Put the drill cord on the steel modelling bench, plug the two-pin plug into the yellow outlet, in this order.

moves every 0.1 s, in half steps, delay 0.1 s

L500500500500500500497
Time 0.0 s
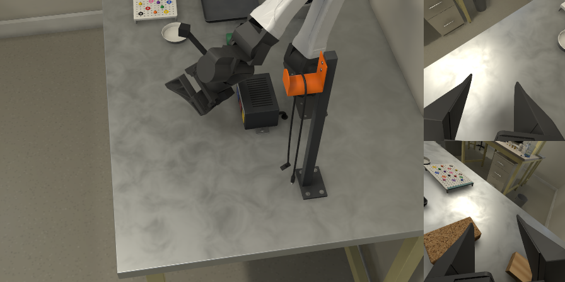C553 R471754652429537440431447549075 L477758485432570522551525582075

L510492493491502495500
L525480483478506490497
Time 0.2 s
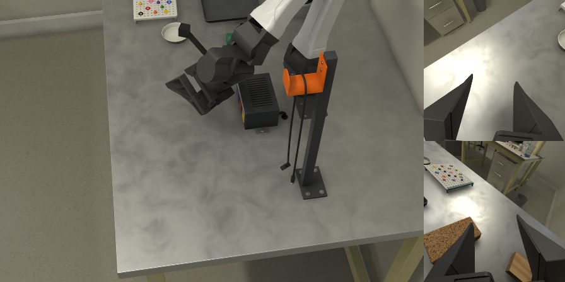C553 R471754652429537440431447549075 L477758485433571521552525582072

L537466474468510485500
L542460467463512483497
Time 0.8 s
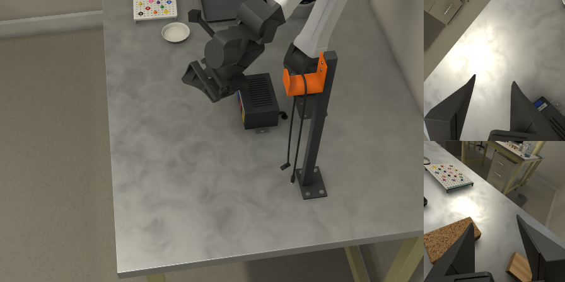C553 R471754652429537440431447549075 L488749477446584503564539566063

L547462473463512483500
L549464473462512481495
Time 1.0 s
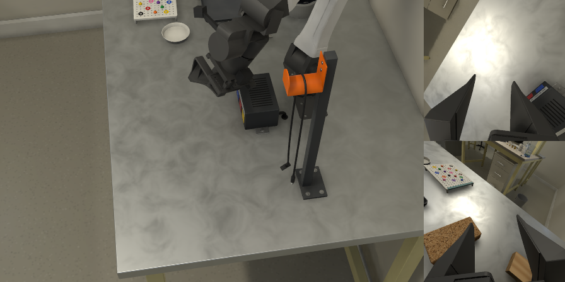C553 R471754652429537440431447549075 L493745474451587493570544556063

L549464473462512481500
L550462468464512481497
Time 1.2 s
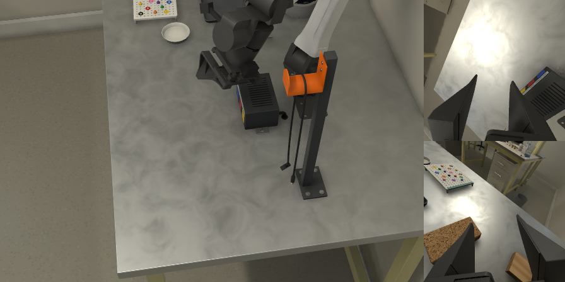C553 R471754652429537440431447549075 L497742471456588483575546548058

L550460468464512481500
L551460467462512481497
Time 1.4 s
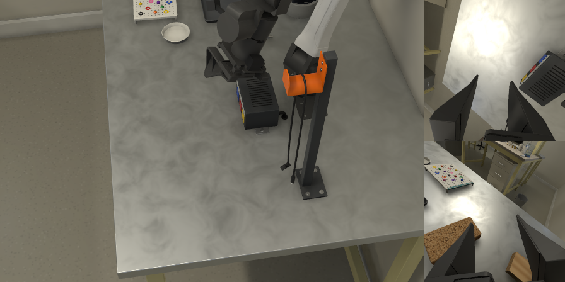C553 R471754652429537440431447549075 L502738468461588475580546539055

L550460470462510481500
L550462470462510481497
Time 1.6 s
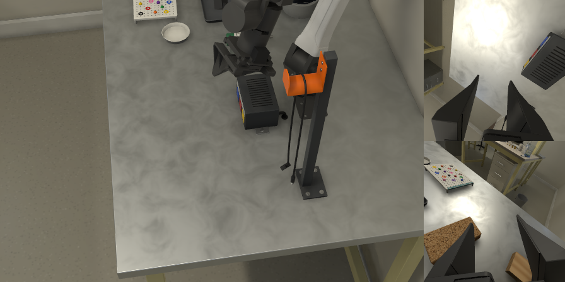C553 R471754652429537440431447549075 L506735465465587465583546530052

L548462469464512481500
L548462469464512481497
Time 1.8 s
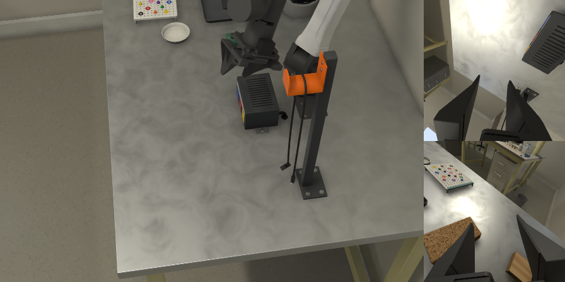C553 R471754652429537440431447549075 L510731462468584456587544522049

L548460469464512481500
L548458471462510481497
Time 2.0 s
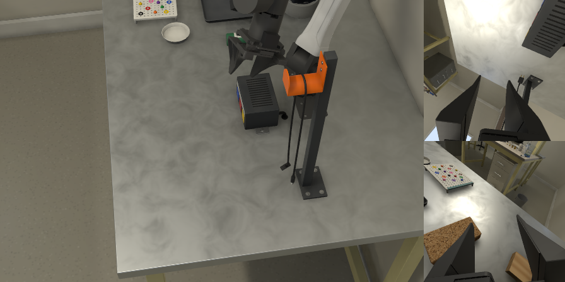C553 R471754652429537440431447549075 L513729460471581450590542515046

L548460471462510481500
L548460469462510481500
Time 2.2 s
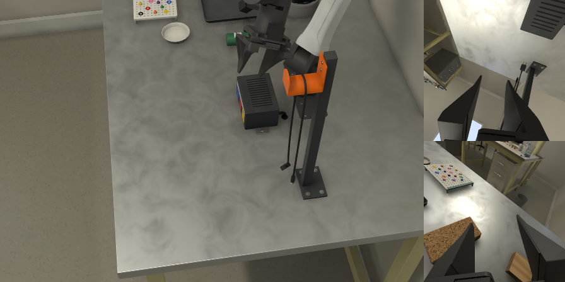C553 R471754652429537440431447549075 L519724456474575439593537505043

L547460467462510481500
L547458467462512481494
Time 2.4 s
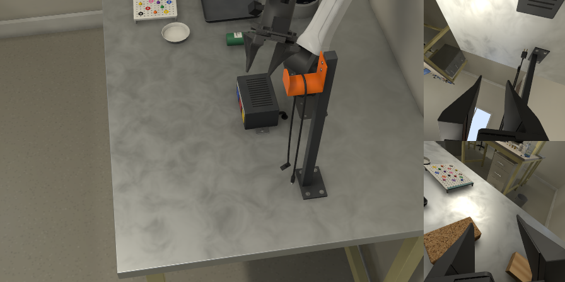C553 R471754652429537440431447549075 L523721453476569432595531497043

L546458470462512481500
L548460471462510481500
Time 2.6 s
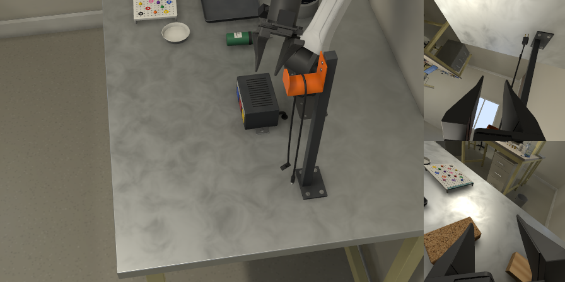C553 R471754652429537440431447549075 L527717451476561425596525489037

L547464472462508481500
L546464470464508481495
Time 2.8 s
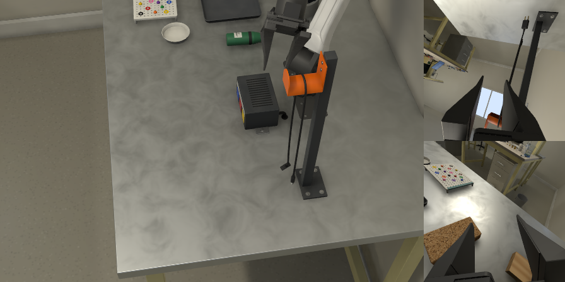C553 R471754652429537440431447549075 L531713448476553419597518483037

L545464468464510481500
L547460472462510481500
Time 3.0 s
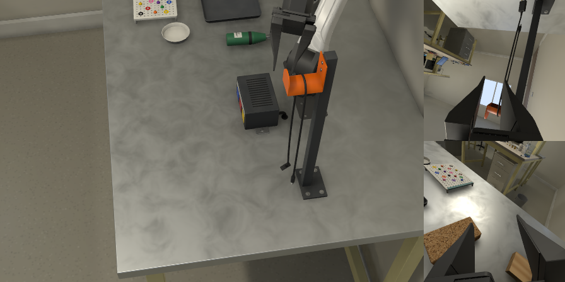C553 R471754652429537440431447549075 L535710445476545414597510478032

L538468477470508485500
L521482489483504490500
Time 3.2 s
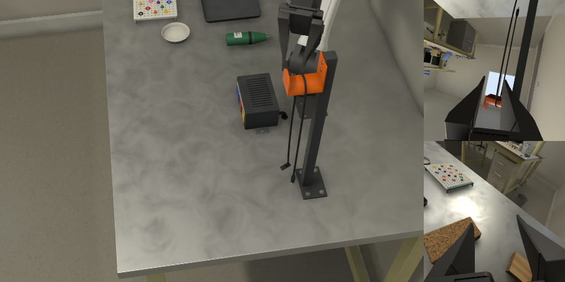C553 R471754652429537440431447549075 L539706443475537410597503474032

hold
hold
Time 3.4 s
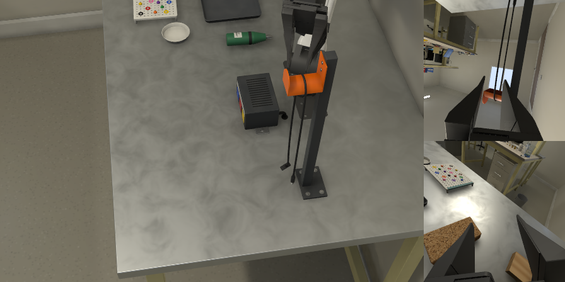C553 R471754652429537440431447549075 L540705443475535410596500474032

L502502495499498498497
L497508473
L493516447
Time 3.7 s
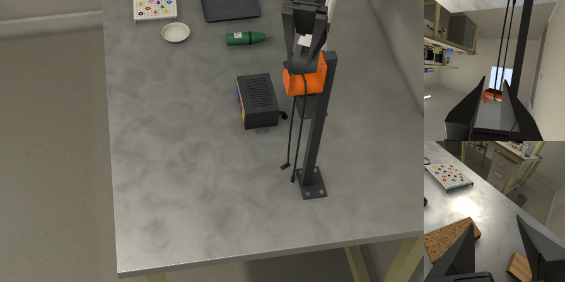C553 R471754652429537440431447549075 L540706442476534409597500474029

L489526427500500500497
L489528429
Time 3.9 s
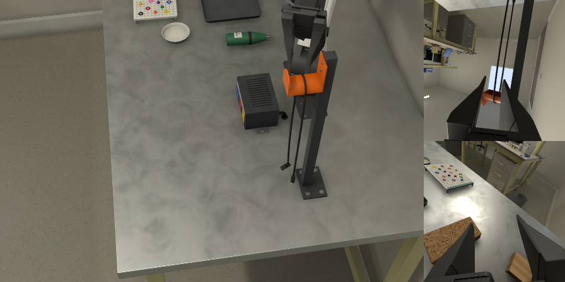C553 R471754652429537440431447549075 L539707437476534409597500475026

L493518453
L497508477
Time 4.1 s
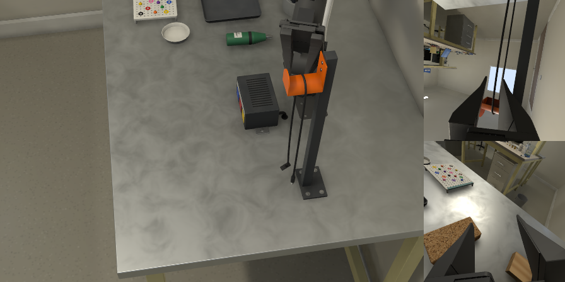C553 R471754652429537440431447549075 L538709431477534409597500475026

hold
L499504498500502500474
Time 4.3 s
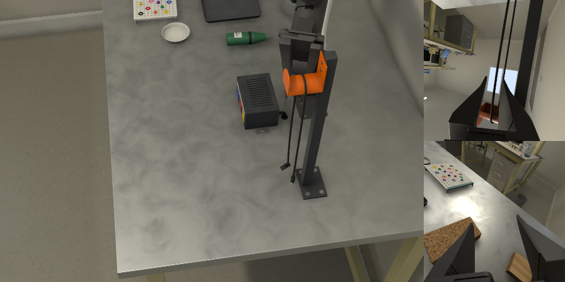C553 R471754652429537440431447549075 L538710429476534409597500475026

hold
hold
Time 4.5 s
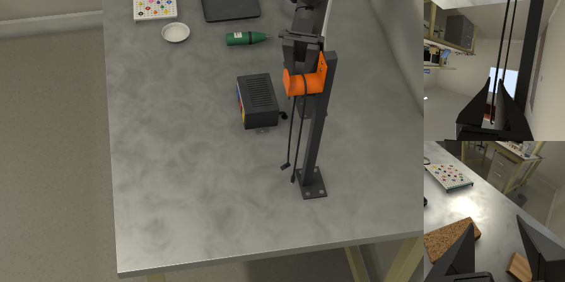C553 R471754652429537440431447549075 L538710429476534409597500475002

hold
hold
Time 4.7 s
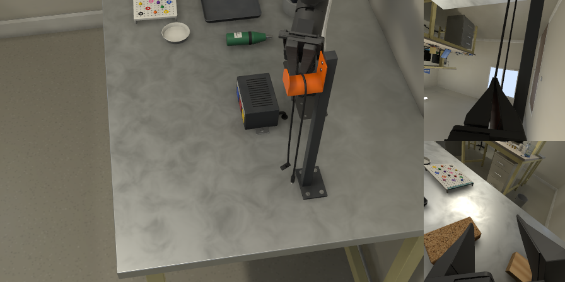C553 R471754652429537440431447549075 L538710429476534409597500475002

hold
L486470519496504500500
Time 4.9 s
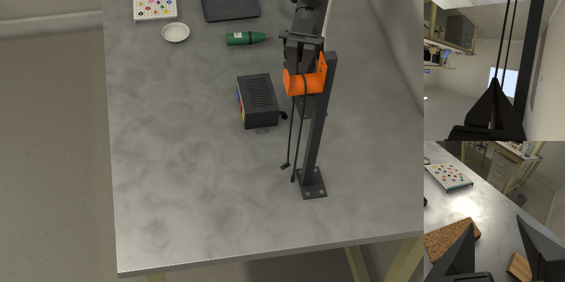C553 R471754652429537440431447549075 L538710429476534409597500475002

L474438535492506501500
L462404529488508503500
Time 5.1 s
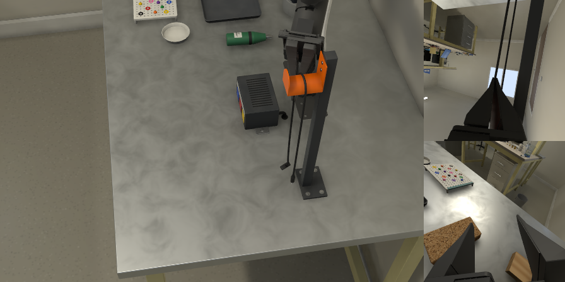C553 R471754652429537440431447549075 L536708431475534409596500473002

L457390505488508503500
L450388484488510503500
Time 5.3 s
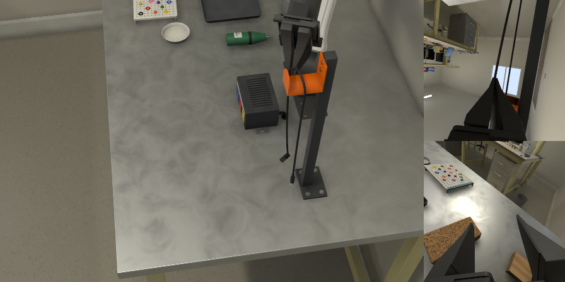C553 R471754652429537440431447549075 L532699433472531409596500471002

L443392474491510504500
L431422455496512502500
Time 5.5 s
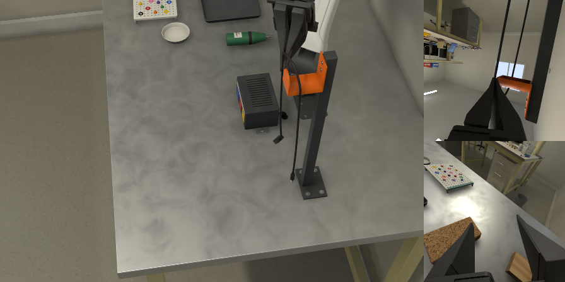C553 R471754652429537440431447549075 L529691432470528409595500469002

L422452444500514500500
L418486450504520498500
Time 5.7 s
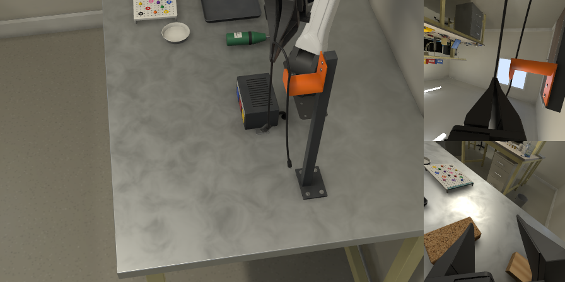C553 R471754652429537440431447549075 L521681427466525409594500465002

L418506471506524498500
L427516513505532496500
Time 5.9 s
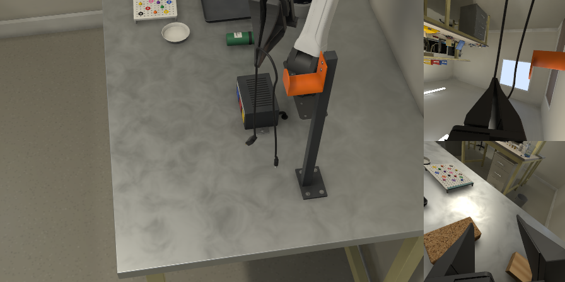C553 R471754652429537440431447549075 L514681422461528412591500459002

L439518552504536494500
L448522583504540494500
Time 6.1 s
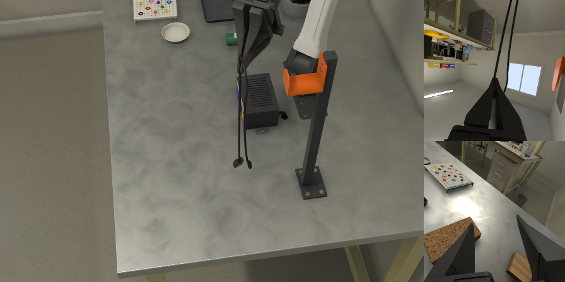C553 R471754652429537440431447549075 L507683424453530417587499450002

L451532599506542493500
L450538603506544493500
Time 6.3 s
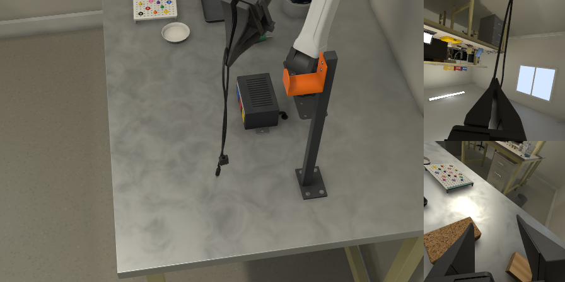C553 R471754652429537440431447549075 L503685432443532424580499440002

L449536604506544493500
L449532604506544493500
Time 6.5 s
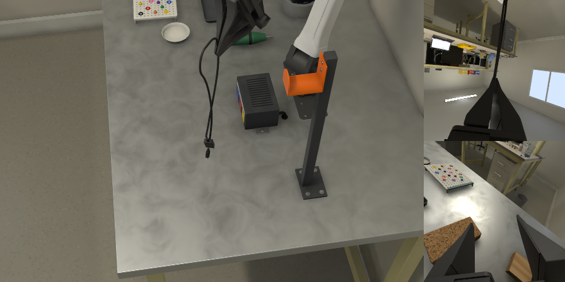C553 R471754652429537440431447549075 L498689442434535434570498429002

L452530607506542493500
L457530603506540493500
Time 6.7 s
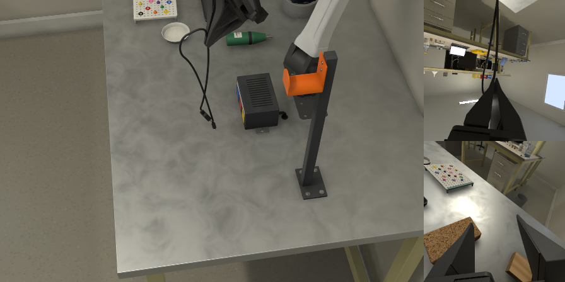C553 R471754652429537440431447549075 L494692449428538442562499422002

L462534596506538493500
L468544574506532493500
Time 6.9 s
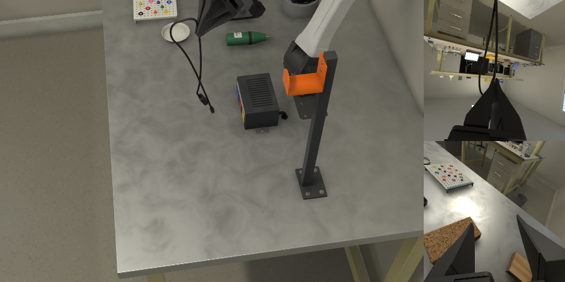C553 R471754652429537440431447549075 L490694459422541452552499414002

L477554549506520493500
L487566521504508494500
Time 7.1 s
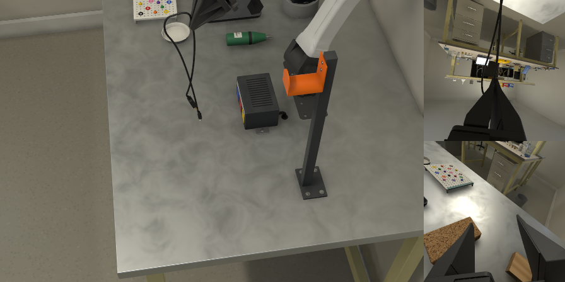C553 R471754652429537440431447549075 L486700468418544463541500409002

L493574499504500494500
L497576477503494492500
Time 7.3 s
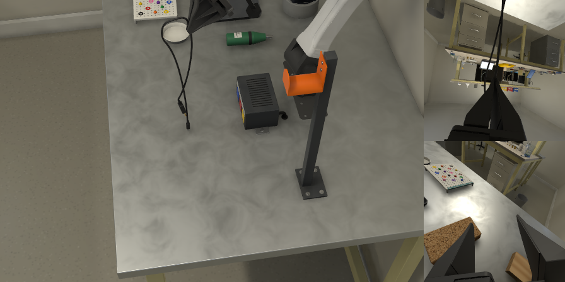C553 R471754652429537440431447549075 L486706469419547465539500408002

L495576463503490492500
L492570445505484491500
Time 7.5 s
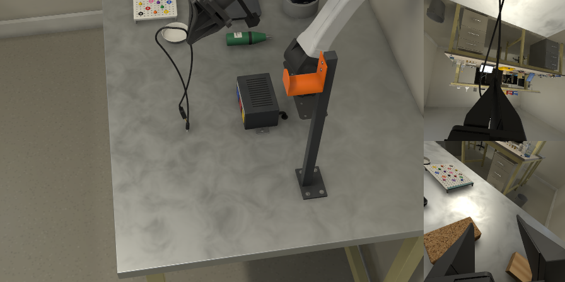C553 R471754652429537440431447549075 L485714467421550464541500409002

L489566433505480491500
L490564424507478491500
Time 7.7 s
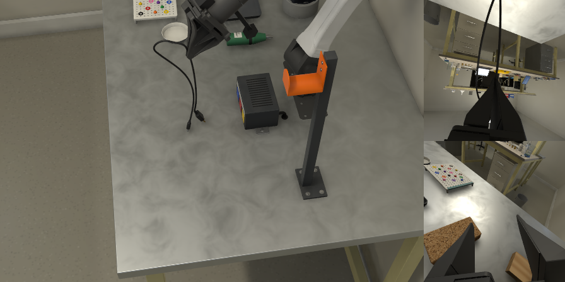C553 R471754652429537440431447549075 L485720461425553461546500411002

L493566421507478491500
L495566417507478491500
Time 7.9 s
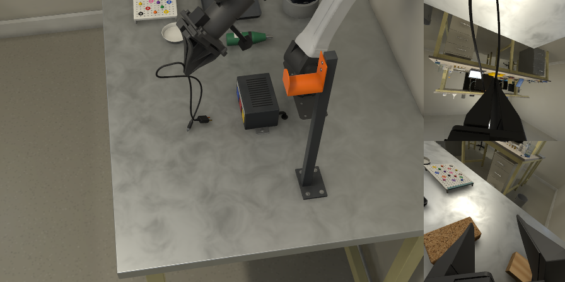C553 R471754652429537440431447549075 L484726454429555457552500415002

L496566415509478490500
L501570415509478490500
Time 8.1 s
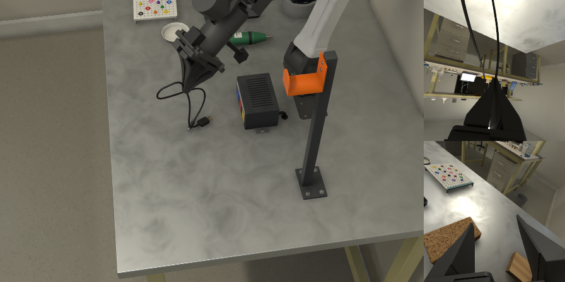C553 R471754652429537440431447549075 L483732446434558453558500418002

L504576418509478490500
L503580419509480492500
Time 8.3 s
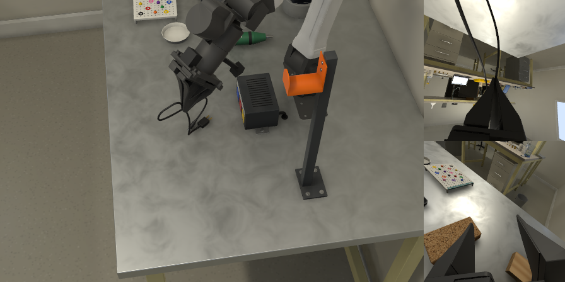C553 R471754652429537440431447549075 L483738438439562450563500423002

L498584418509482492500
L498586418509484492500
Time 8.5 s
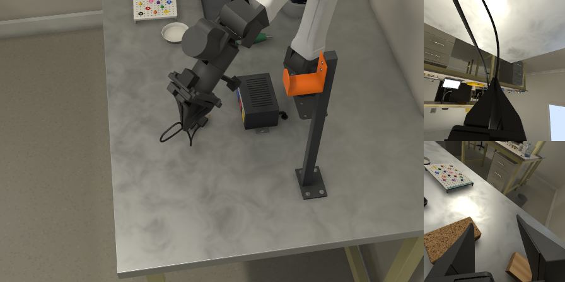C553 R471754652429537440431447549075 L483745431444564448568500427002

L500586422509486492500
L500582424509486492500
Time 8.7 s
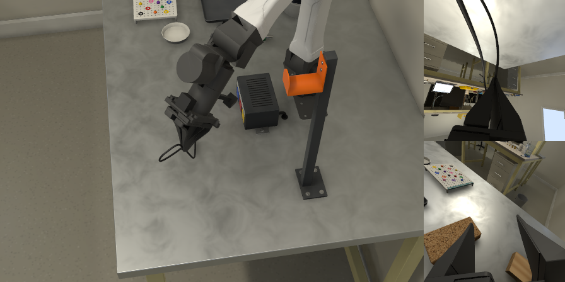C553 R471754652429537440431447549075 L483754423448568447571500430002

L499580425508486492500
L496578430508488494500
